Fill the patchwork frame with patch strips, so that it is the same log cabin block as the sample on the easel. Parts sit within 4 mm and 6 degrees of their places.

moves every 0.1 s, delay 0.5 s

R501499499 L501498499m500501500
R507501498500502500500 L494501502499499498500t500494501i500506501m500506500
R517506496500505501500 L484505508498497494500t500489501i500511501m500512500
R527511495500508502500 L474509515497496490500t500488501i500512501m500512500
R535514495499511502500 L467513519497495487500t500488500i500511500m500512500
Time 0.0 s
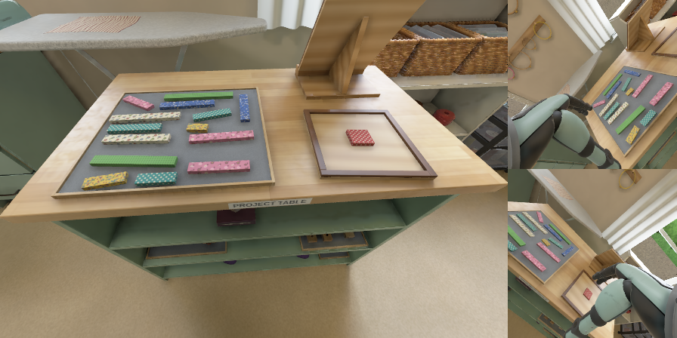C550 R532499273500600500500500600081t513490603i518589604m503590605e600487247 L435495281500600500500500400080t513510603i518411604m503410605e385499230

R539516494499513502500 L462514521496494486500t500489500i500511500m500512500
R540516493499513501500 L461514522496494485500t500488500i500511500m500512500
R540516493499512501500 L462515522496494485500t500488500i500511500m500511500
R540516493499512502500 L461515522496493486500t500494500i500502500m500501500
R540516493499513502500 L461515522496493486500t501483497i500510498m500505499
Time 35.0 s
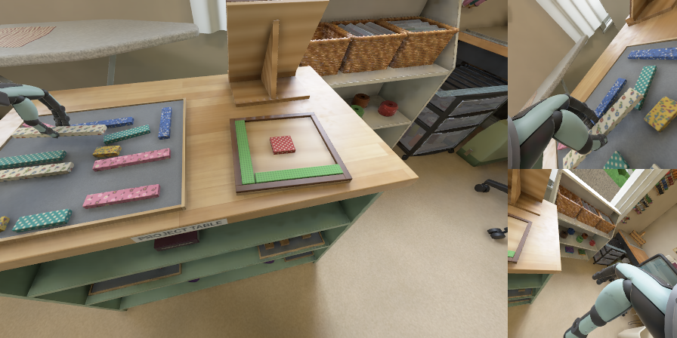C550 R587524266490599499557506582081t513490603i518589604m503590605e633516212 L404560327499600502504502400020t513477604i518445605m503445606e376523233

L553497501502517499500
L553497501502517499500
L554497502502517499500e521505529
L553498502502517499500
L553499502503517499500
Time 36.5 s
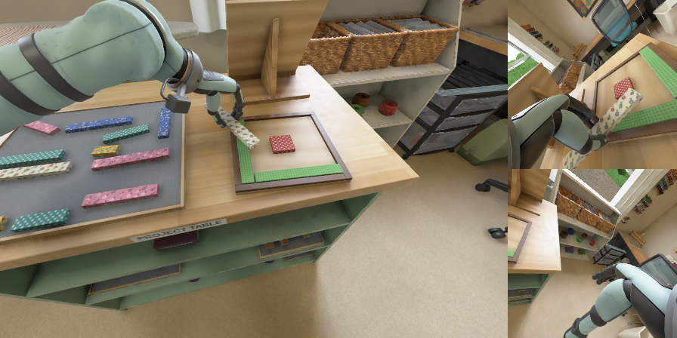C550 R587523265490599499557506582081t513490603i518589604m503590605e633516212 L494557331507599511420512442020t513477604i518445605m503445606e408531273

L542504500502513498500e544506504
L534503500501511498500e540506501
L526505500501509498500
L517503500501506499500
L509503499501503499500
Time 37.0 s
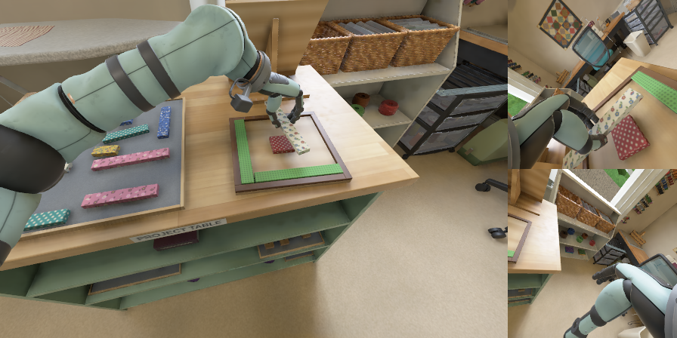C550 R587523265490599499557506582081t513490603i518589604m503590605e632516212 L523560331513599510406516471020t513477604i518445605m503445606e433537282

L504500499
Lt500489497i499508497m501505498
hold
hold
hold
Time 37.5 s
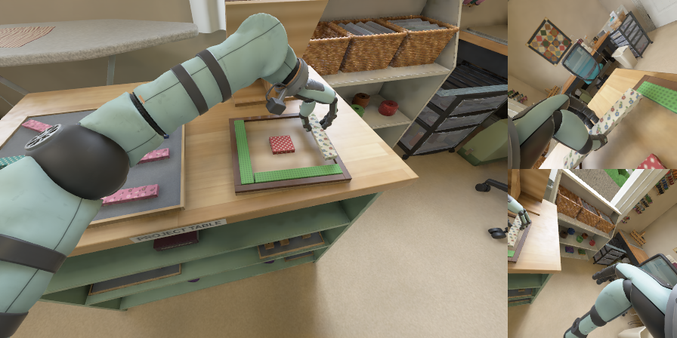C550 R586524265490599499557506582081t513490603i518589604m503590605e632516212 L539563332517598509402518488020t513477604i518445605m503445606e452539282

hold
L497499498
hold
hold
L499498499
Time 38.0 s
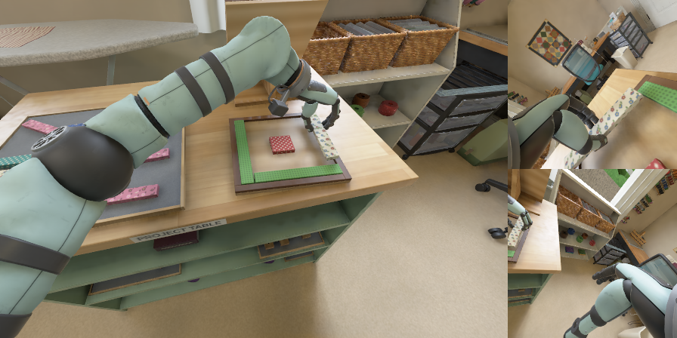C550 R586523265490599499557506582081t513490603i518589604m503590605e632516212 L540563332518598509403519488020t513477604i517445605m504445605e453539282

hold
L499499499
L500504498501501500500
L501508498
L501506497501500500500
L500503496t500491498i500505499m500503499
L499502497497500500500t500497500i500502500m500501500
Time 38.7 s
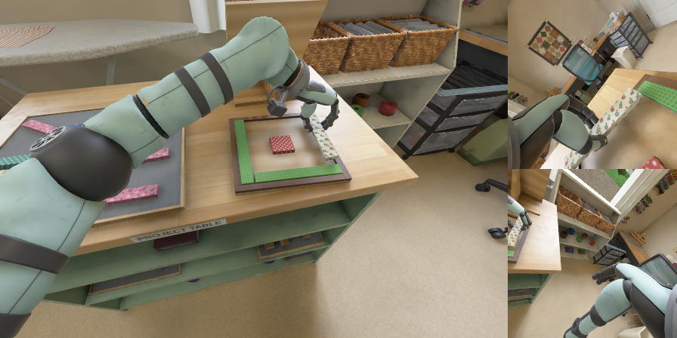C550 R586523265490599499557506582081t513490603i518589604m503590605e632516212 L539563332518598509403519488020t513477604i517445605m504445605e453540282

L499502499493500499500t500501500i500499500m500499500
L500501500t500501500i500499500m500499500
L501500499t500502500i500498500m500498500
L502498498500500500500t500502500i500497500m500497500
L503497499t500503500
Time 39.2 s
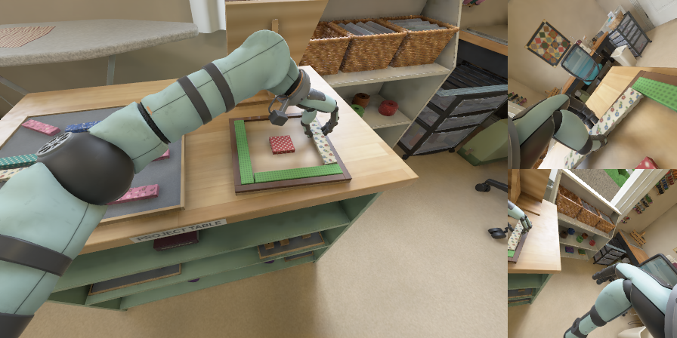C550 R586523265490599499557506582081t513490603i518589604m503590605e632516212 L540567331518598510402519489020t513478604i517445605m504445605e452542282

L501497499t500502500m500497500
L498497498
hold
L498498499
Li500499500
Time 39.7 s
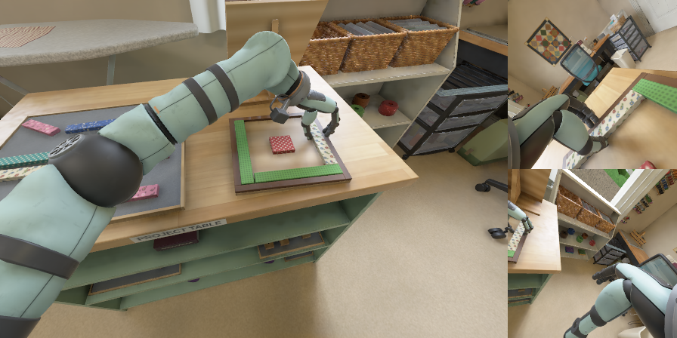C550 R586523265490599499557506582081t513490603i518589604m503590605e632516212 L541568331518598504403519488026t513481605i517442605m504442606e455542282

hold
L499497498i500499500
L499490498i500499500
L497483499
L488482497500496500500
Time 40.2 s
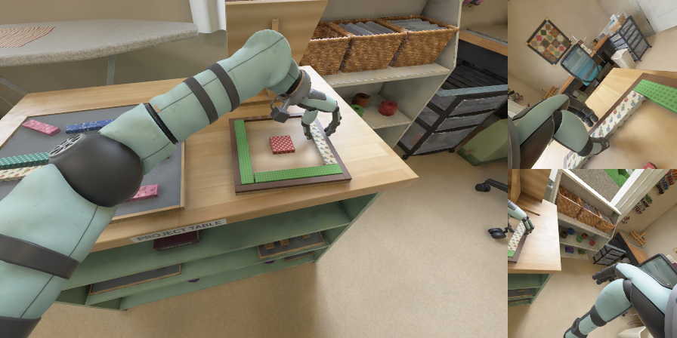C550 R586523265490599499557506582081t513490603i518589604m503590605e632516212 L541568331518598504403519488029t513482605i517441605m504440606e456542282

L477484494500492501500
L462487492499488501500
L451490490499486501500e445491498
L446492488499484502500
L444494488498483502500
L443495489498483502500
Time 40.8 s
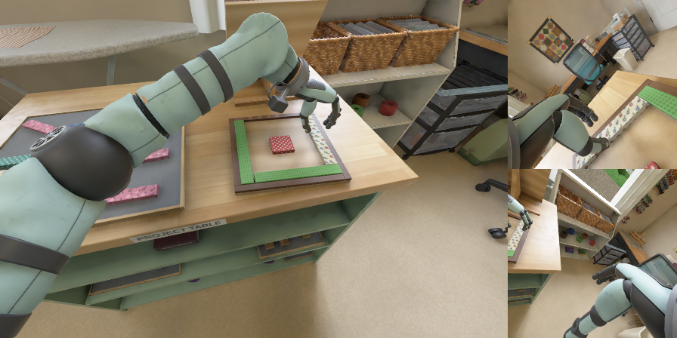C550 R586524265490599499557506582081t513490603i518589604m503590605e632516212 L537562331518598505403518483030t513482605i517440605m504440606e453539282

L442496489498483502500
L442497489498483502500
L442498489497482502500
L442498489497482502500
L442498490498483502500
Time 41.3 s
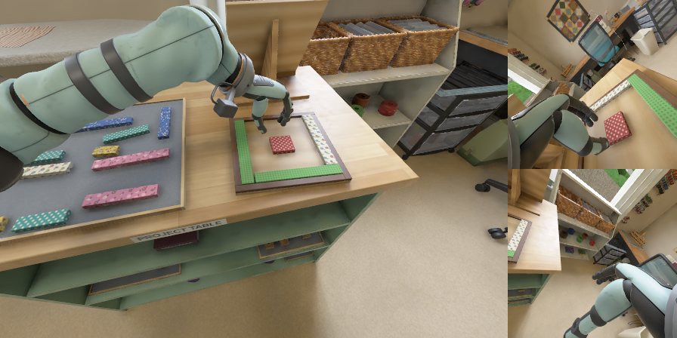C550 R587523265490599499557506582081t513490603i518589604m503590605e633516212 L510558326513599509412516456030t513482605i517439605m504440606e423534279

L442498490498483502500
L442498490497482502500
L442499490497482501500
L442499490497482501500
L441499490497482502500
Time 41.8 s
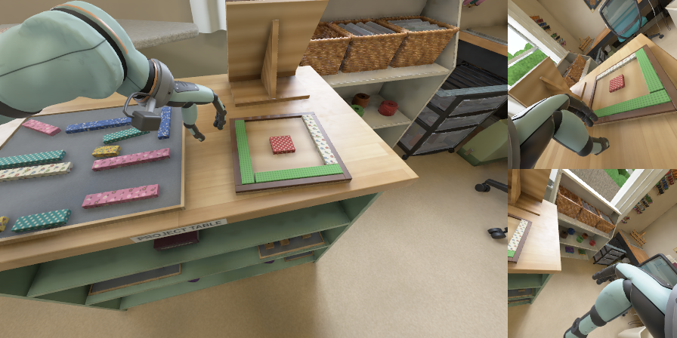C550 R587523265490599499557506582081t513490603i518589604m503590605e633516212 L479557320508599509431512428030t513482605i517439605m504440606e398528265

L442500490497483502500
L442500490498483501500
L442501490498482501500
L442502489497482501500
L443502489497482501500
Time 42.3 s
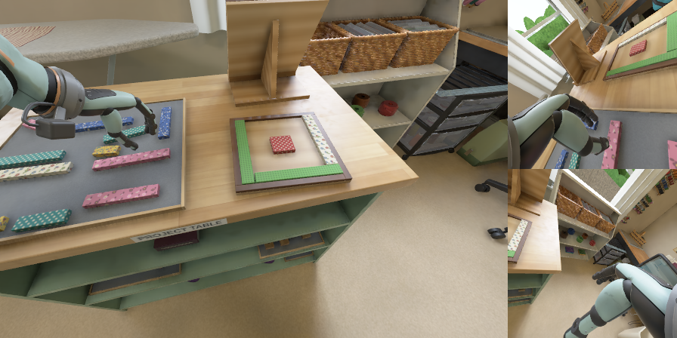C550 R587523265490599499557506582081t513490603i518589604m503590605e633516212 L447557315503600507459508409030t513482605i517439605m504440606e381524245

L448503490498484500500
L454504491498486500500
L462504493499488501500
L471504494499490501500
L480503496499493500500
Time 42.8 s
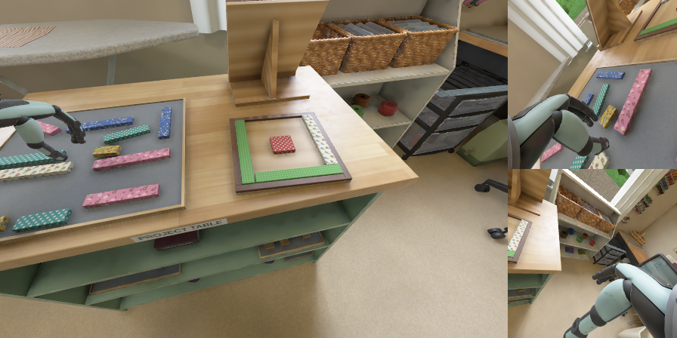C550 R587523265490599499557506582081t513490603i518589604m503590605e633516212 L415558310500600503491503400030t513482605i517439605m504440606e374519223

L488502497500496500500
L494501498
hold
hold
hold
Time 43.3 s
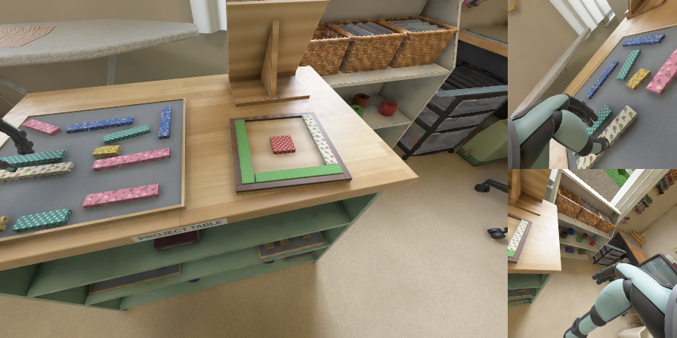C550 R587523266490599499557506582081t513490603i518589604m503590605e633516212 L393561306500600500515500401030t513482605i517439605m504440606e373516212

L500498499
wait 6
L502499499
hold
hold
hold
L501506499t500498499m500501499
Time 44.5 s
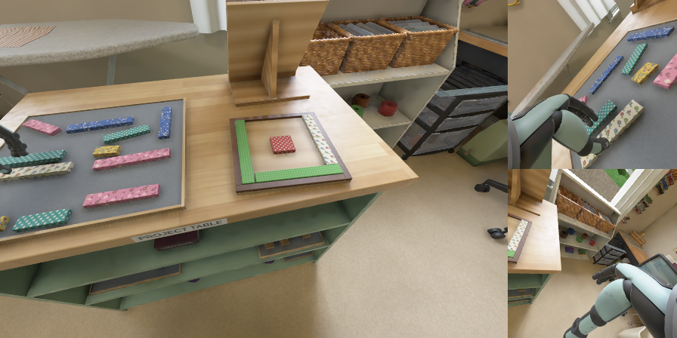C550 R587523266490599499557506582081t513490603i518589604m503590605e633516212 L391562306500600500517500401030t513482605i517439605m504440606e373515211

L502513498t500493499i500503500m500503499
L501513498t500498500i501500500m500501500
L501510498t500496500i500502500m500501500
L501506498t500502500
L500502498500499500500t500502500i500501500
L500500498
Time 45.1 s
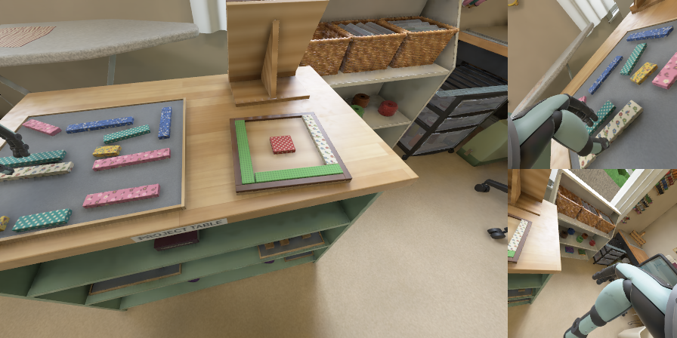C550 R587523266490599499557506582081t513490603i518589604m503590605e633516212 L391564306500600500517500401030t513482605i517439605m504440605e373516211

hold
hold
Lt500498500i500502500m500502500
Lt500496500i500504500m500504500
Li500504500
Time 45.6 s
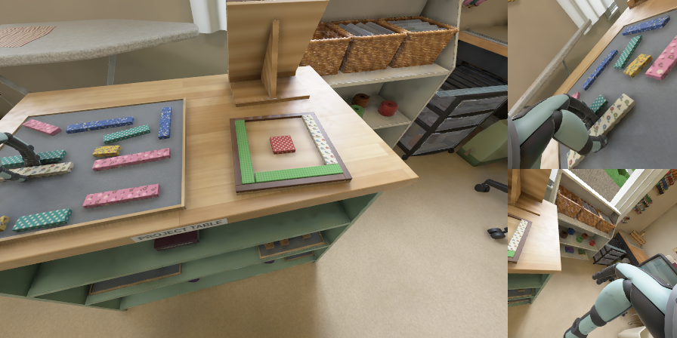C550 R587523266490599499557506582081t513490603i518589604m503590605e633516212 L392569306500600500517500402025t513479604i518441605m504441605e373516211

Lt500499500i500504500m500504500
Lt500498500i500501500m499500500
Lt500493498i500503499m500501499
Lt501488497i499505498m500502499
Lt501489497
Li500507498m500504499
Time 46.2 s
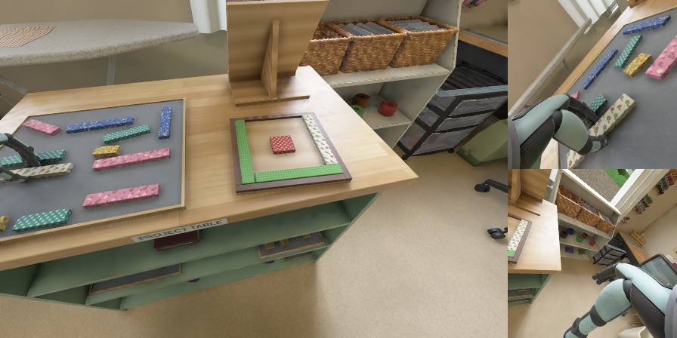C550 R587523266490599499557506582081t513490603i518589604m503590605e633516212 L392569305500600500518500402022t513479604i518443605m504443605e373516211

hold
hold
L500487499
L502477499
L510477502
L520483505501501501500
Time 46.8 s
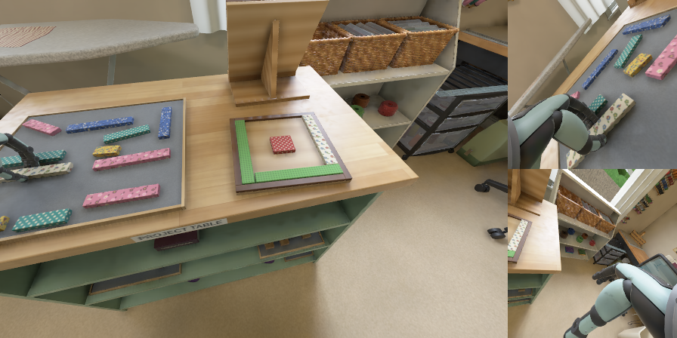C550 R587523266490599499557506582081t513490603i518589604m503590605e633516212 L392569305500600500518500402020t513477604i517444605m504444605e373516211

L533488510
L543490514502500501500
L549492515502500501500e505511541
L551494516502501502500
L553494516503501502500
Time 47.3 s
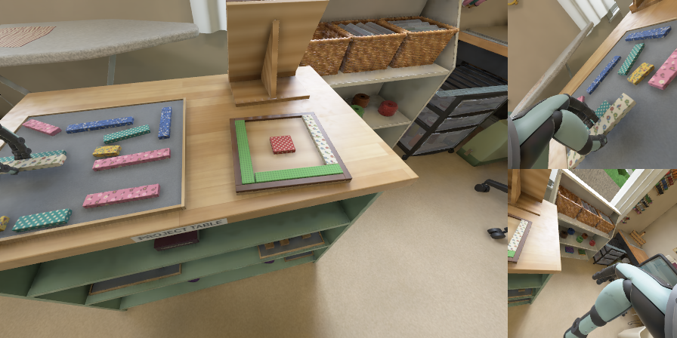C550 R587523266490599500557506582081t513490603i518589604m503590605e633516213 L394563306500600500518500402020t513477604i518445605m503444605e373515212

L553496516503501501500
L552497516502501501500
L551497516502501501500
L551498516503501501500
L552498517503501501500
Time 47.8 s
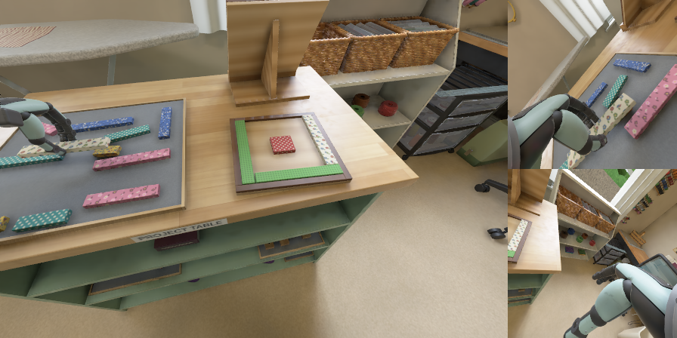C550 R587523266490599499557506582081t513490603i518589604m503590605e633516212 L414558313498600503517503401020t513477604i518445605m503444605e375520230

L552499517503501501500e540501539
L551500516e542498534
L551500516503500501500e544501531
L551500516503501501500
L551501516503501501500
